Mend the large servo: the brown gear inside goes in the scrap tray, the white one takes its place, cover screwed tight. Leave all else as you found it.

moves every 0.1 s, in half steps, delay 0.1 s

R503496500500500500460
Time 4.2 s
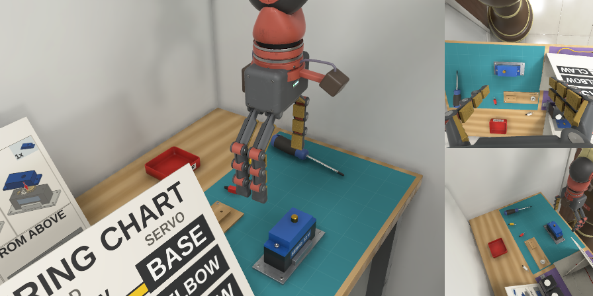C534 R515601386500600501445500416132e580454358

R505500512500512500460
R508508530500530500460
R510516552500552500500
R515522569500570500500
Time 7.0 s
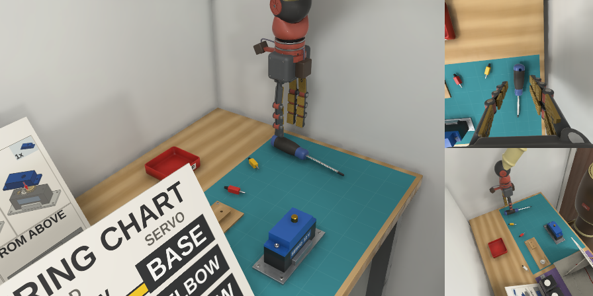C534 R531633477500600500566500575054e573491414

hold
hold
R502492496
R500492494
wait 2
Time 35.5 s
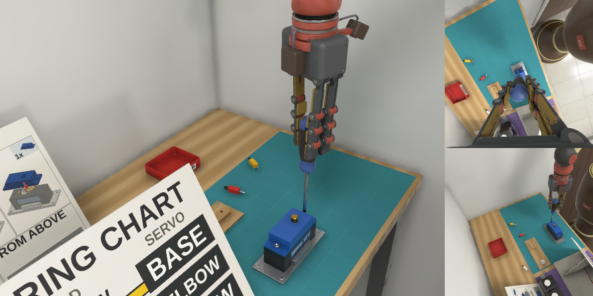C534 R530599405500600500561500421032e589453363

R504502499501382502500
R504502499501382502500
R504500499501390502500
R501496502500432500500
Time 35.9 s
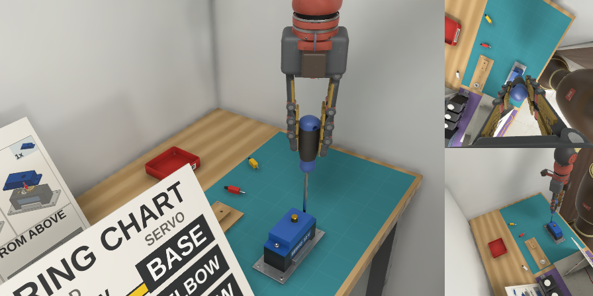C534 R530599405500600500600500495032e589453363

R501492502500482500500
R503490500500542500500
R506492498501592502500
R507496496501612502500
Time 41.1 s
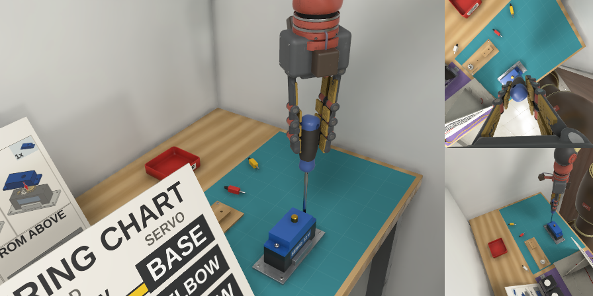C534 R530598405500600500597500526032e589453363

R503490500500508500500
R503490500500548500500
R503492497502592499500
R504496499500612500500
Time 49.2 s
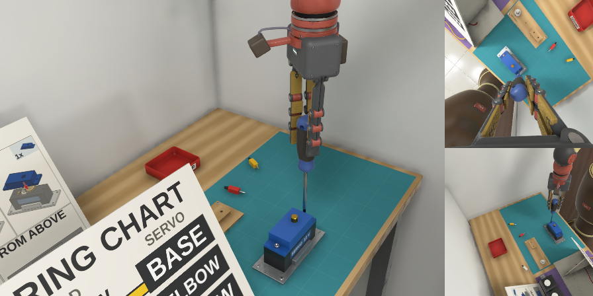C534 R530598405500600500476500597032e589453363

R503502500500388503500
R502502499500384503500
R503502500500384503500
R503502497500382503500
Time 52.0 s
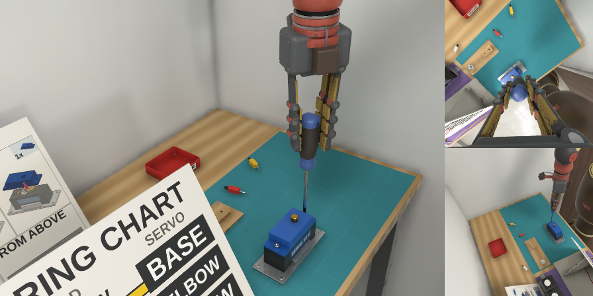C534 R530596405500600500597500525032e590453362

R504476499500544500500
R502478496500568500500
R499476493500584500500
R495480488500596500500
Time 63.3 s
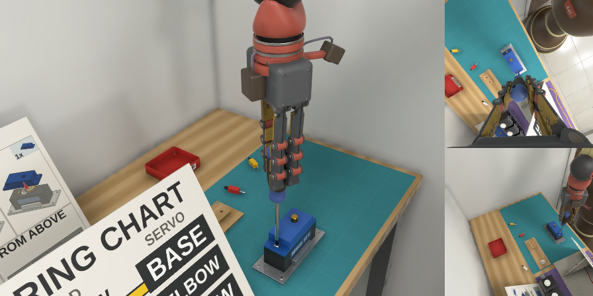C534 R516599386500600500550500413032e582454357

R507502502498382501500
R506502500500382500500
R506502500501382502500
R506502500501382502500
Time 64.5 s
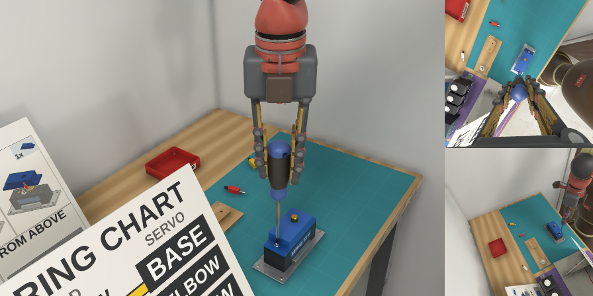C534 R516598386500600501598500478032e583454356

R501496502500616500500
R501496502500616500500
R501496502500616500500
R501496502500616500500
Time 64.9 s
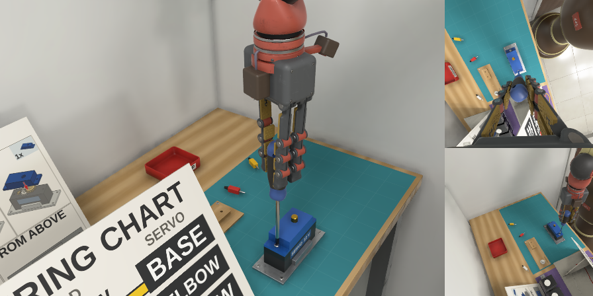C534 R516598386500600500546500411032e583454356

R501496502500616500500
R503496503500616500500
R501496502502616499500
R500496500502616499500
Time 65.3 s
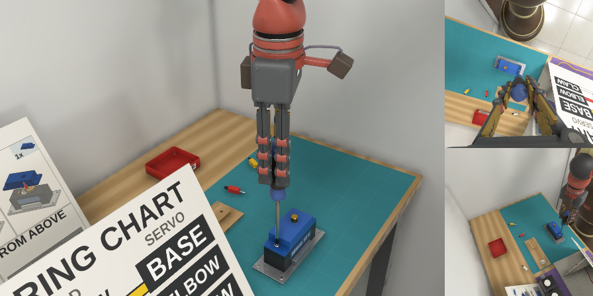C534 R516598386500600500461500408032e583454357

R501498502500616500500
R506498500501616502500
R507496502501616502500
R503494503500616500500
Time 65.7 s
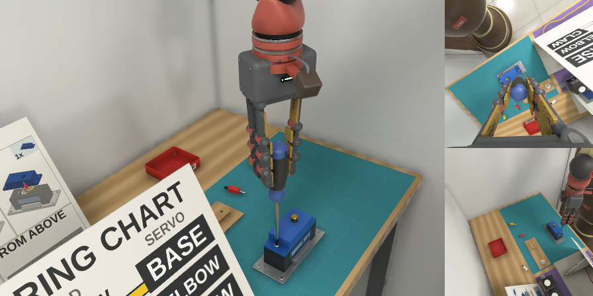C534 R516598386500600501404500470032e583454357

R504496502500616500500
R504498502500616500500
R504498502500616500500
R504496502500616500500
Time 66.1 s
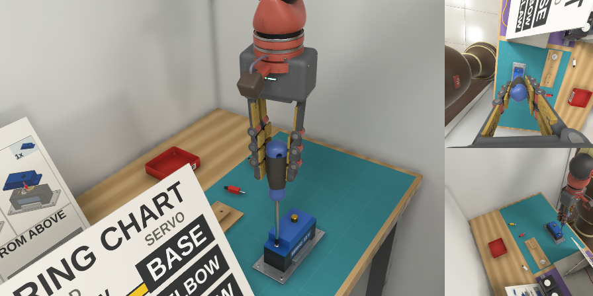C534 R516598387500600500416500554032e583454357

R504496502500608500500
R506496498501566502500
R503496497503524500500
hold
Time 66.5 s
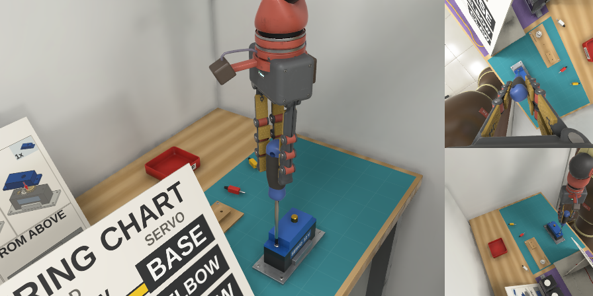C534 R516598387500600500464499593032e583454357

R502496499
R503498500
R504502502
R505506503498492501500
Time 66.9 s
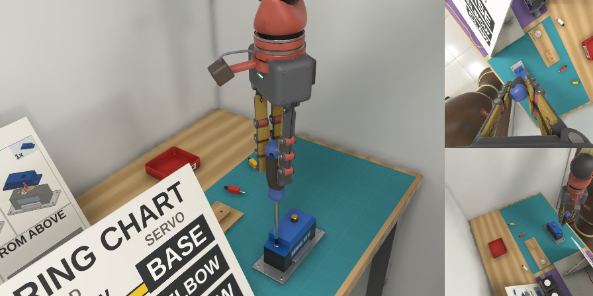C534 R516598386500600501464499593032e583454356

R503504503498452501500
R501500502500408500500
R500500500500388500500
R500500500500384500500
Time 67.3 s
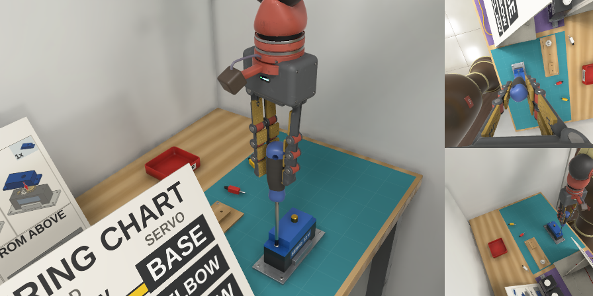C534 R516599387500600500427500568032e583454357

R499500498500382500500
R501500502498382501500
R502500499498382501500
R506500498500384503500
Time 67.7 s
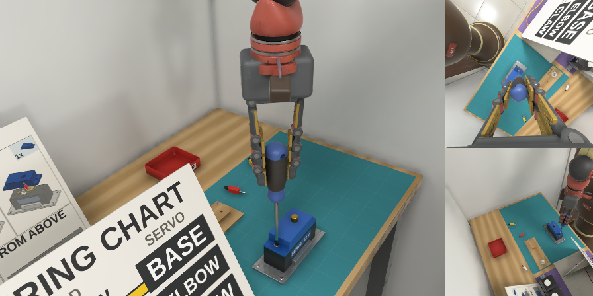C534 R515599387501600500401501488032e582454357

R506500498500384503500
R504500499498382501500
R503502497500382500500
R503502497500382500500
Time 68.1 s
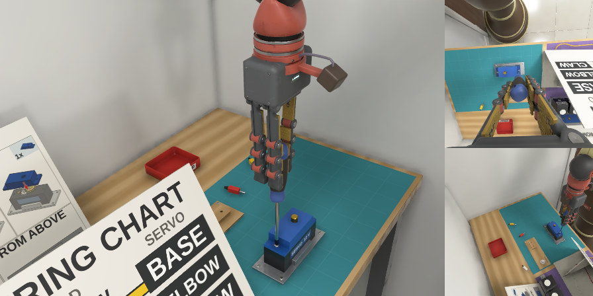C534 R516599386500600500446500416032e583454357

R503502497500382500500
R506500500498384501500
R506502500498384501500
R504502499500382500500
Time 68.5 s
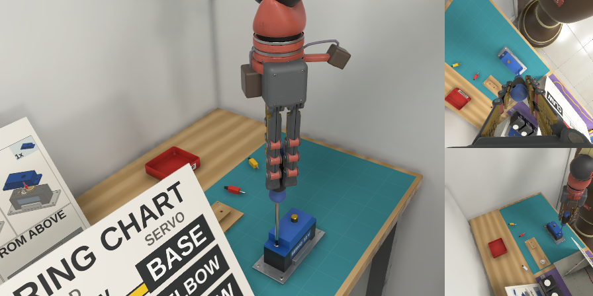C534 R516599386500600500529500404032e583454357

R504502499500382500500
R506502500500382500500
R506502500500384500500
R506502500500384500500
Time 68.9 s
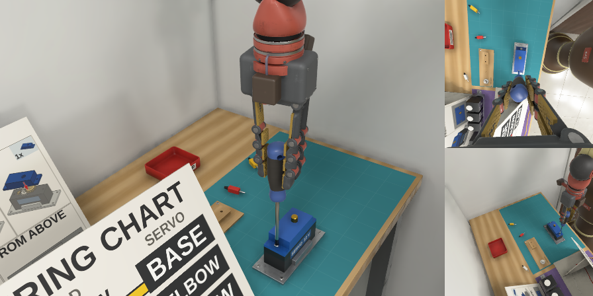C534 R516599386500600500592500461032e583454357

R504502502500382500500
R505500503498390501500
R506496500501432502500
R506490500501482502500
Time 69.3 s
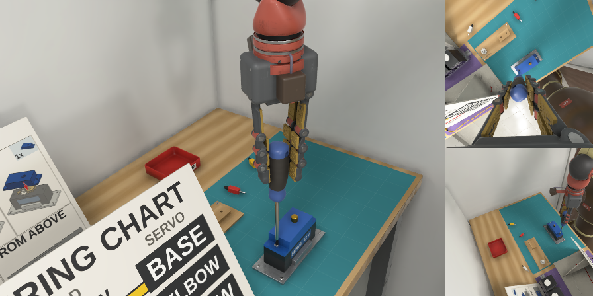C534 R516599386500600499592500539032e583454357

R506490498501542502500
R503492500500592500500
R500496497502612499500
R499496498502614499500
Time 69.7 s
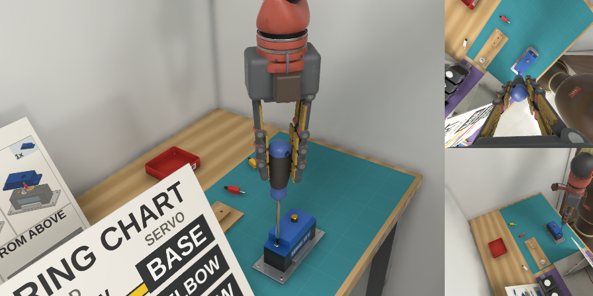C534 R516598386500600500600500499032e584454356

R501496502500616500500
R501496502500616500500
R501496502500616500500
R501496502500616500500
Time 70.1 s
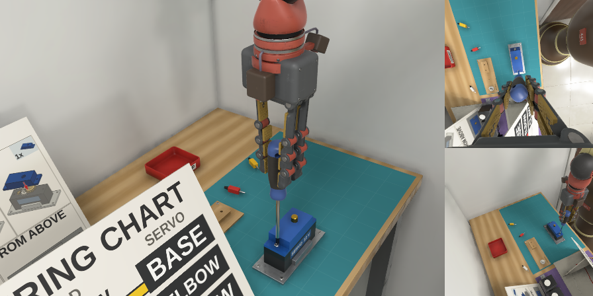C534 R516598386500600500564500423032e583454356

R501496502500616500500
R501496502500616500500
R501498502500616500500
R503498503500616500500
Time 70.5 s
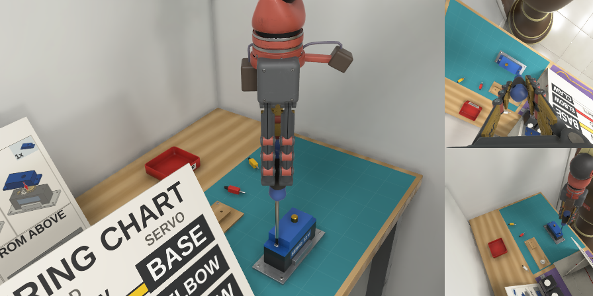C534 R515598386500600500482500402032e583454356

R501496502502616499500
R501496502502616499500
R504496502500616500500
R506496500501616502500
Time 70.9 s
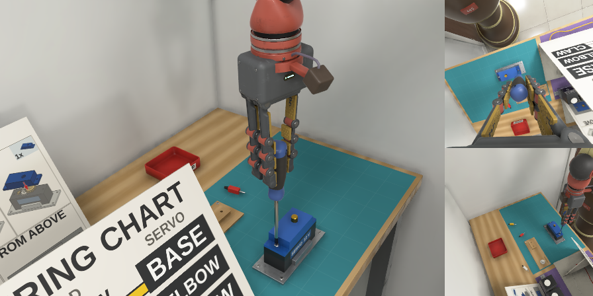C534 R515598387500600500413501451032e583454357

R506496500501616502500
R504496502500614500500
R504496502500616500500
R504496502500616500500
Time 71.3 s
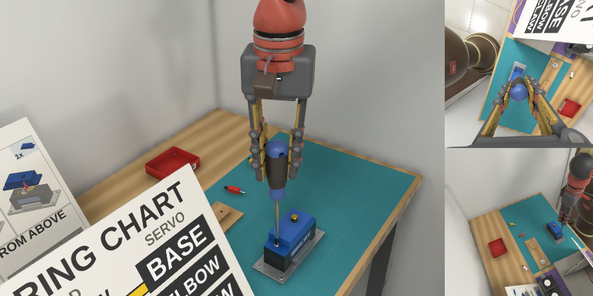C534 R516598387500600500406500534032e583454357

R504498502500616500500
R504498502500608500500
R504502502500568500500
R503506500500516500500
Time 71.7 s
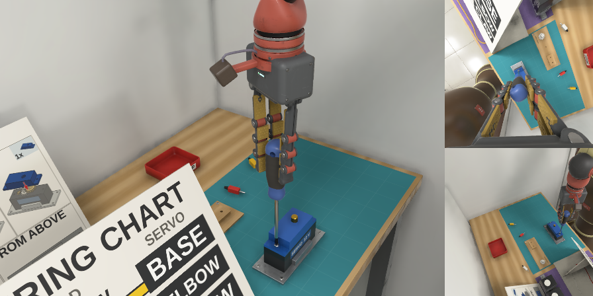C534 R516598387500600500460500592032e583454357

R500504500500454500500
R502500499501408502500
R502500499501388502500
R503500500500382503500
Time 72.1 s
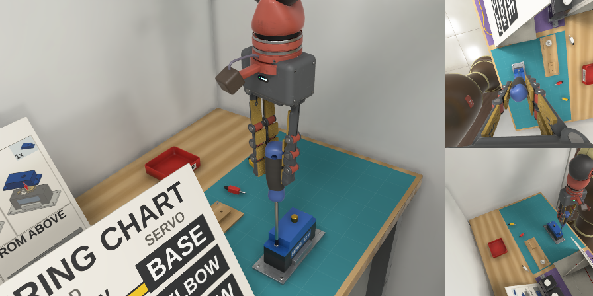C534 R516599387500600500427500568032e582454357

R501500502498382501500
R501500502498382501500
R500500497500382500500
R503500495501382502500
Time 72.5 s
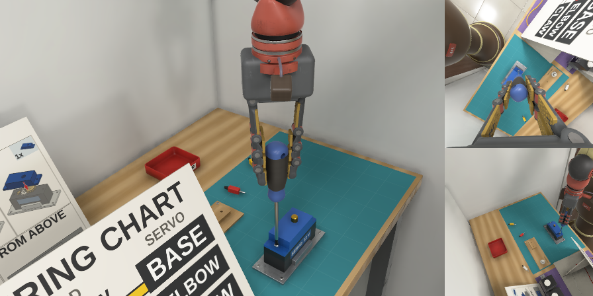C534 R515599387500600500401500487032e582454357

R506500498500382503500
R504500499498382501500
R503500500497384500500
R502502499499382498500
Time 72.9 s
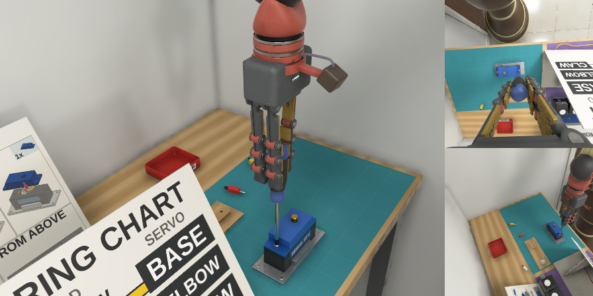C534 R515599386500600501446501416032e583454356

R506500500498382501500
R506500500498382501500
R506500500498382501500
R504500499500382500500
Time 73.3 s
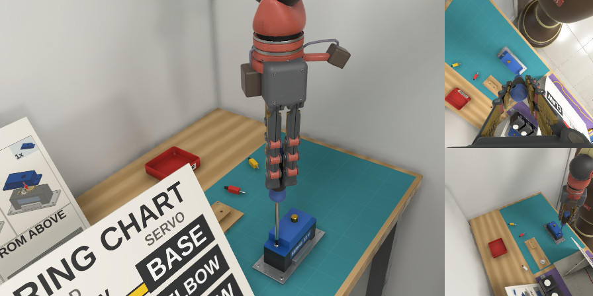C534 R516599386500600500530500404032e583454357

R507500499501382502500
R507500499501382502500
R506500500500384500500
R504502502500382500500
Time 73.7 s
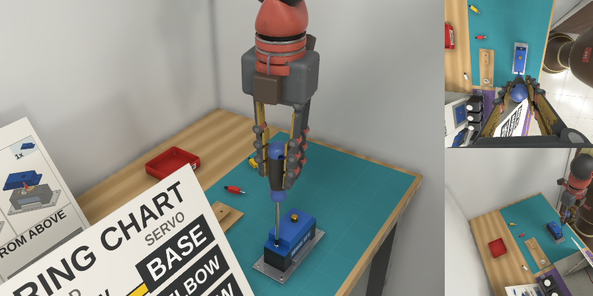C534 R516599386500600500592501461032e583454356

R504500502500382500500
R504500502500390500500
R506502500501430502500
Re482494507
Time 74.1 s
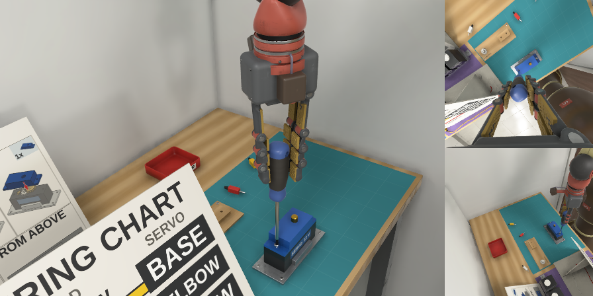C534 R516599386500600500592500540032e583454357

hold
R504502502500498500500
hold
hold
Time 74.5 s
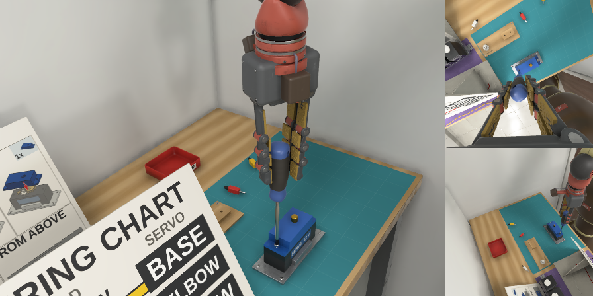C534 R516599386500600500590500544032e582453357

R503496500
R503490500500508500500
R503490500500548500500
R503492500500592500500
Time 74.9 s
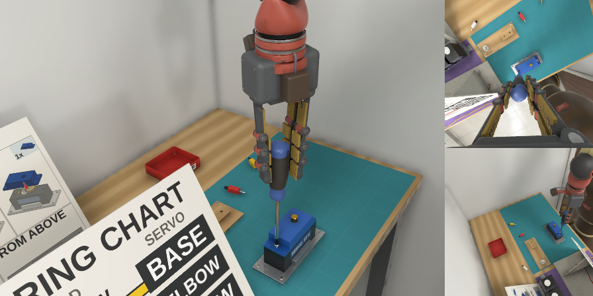C534 R516598386500600500593500538032e583453357

R504496499500612500500
R500496497502616499500
R499496498502616499500
R498496501500616500500
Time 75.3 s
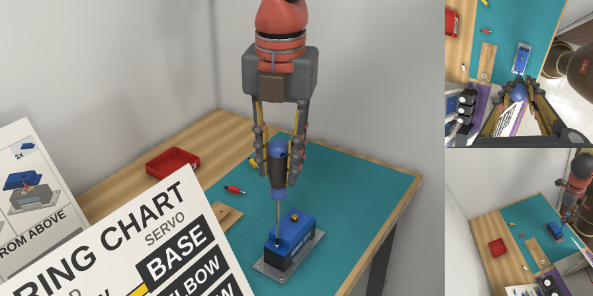C534 R516598386500600501590500457032e583453356

R501498502500616500500
R503496503500616500500
R501496502500614500500
R501496502500614500500
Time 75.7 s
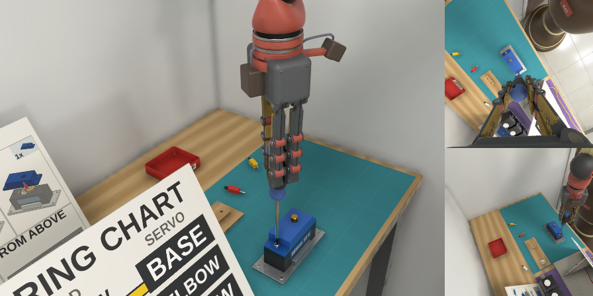C534 R516598386500600500525500403032e583453357

R503498503500616500500
R503496503500616500500
R501496502502616499500
R501496502502616499500
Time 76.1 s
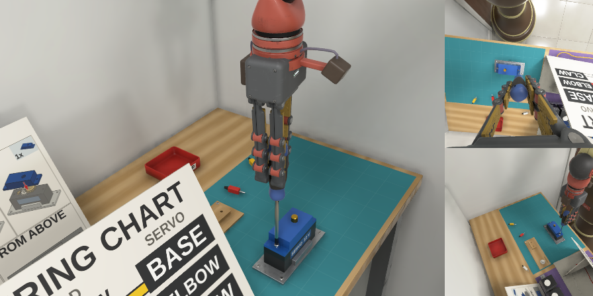C534 R515598387500600500442500418032e583453357

R503496503500616500500
R506496500501616502500
R507496502501616502500
R505496503500616500500
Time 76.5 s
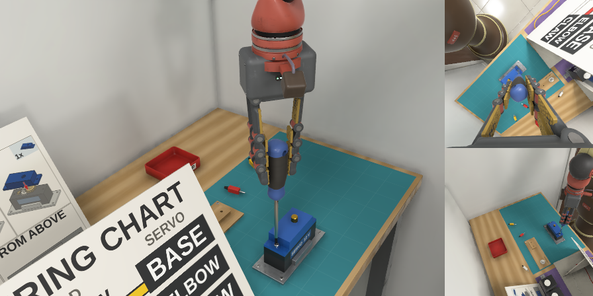C534 R516598387500600500400500492032e583453357

R504496502500616500500
R504498502500616500500
R506498500500616500500
R506496500500608500500
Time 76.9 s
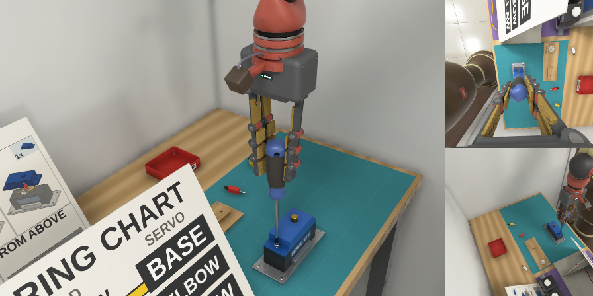C534 R516598387500600500430500571032e583453357

R502500499502568499500
R503506500500516500500
R500506500500454500500
R503502500501408502500
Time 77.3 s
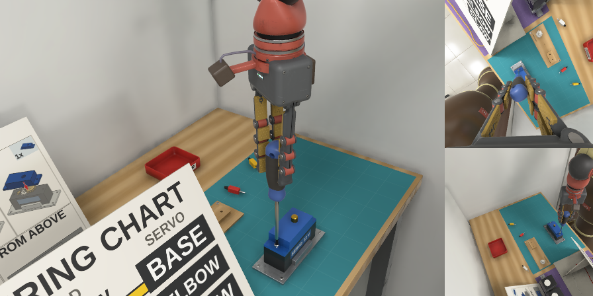C534 R516599387500600500458500591032e582454357

R502502499501388502500
R501502502498382501500
R501502502498382501500
R501502502498382501500
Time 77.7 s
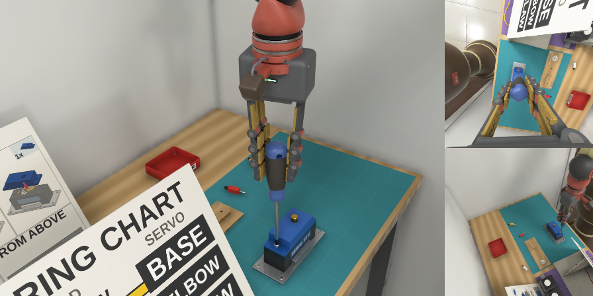C534 R516598387500600500405500531032e582454357

R502502496501382502500
R502502496501382502500
R502502499498382501500
R501502502497382500500
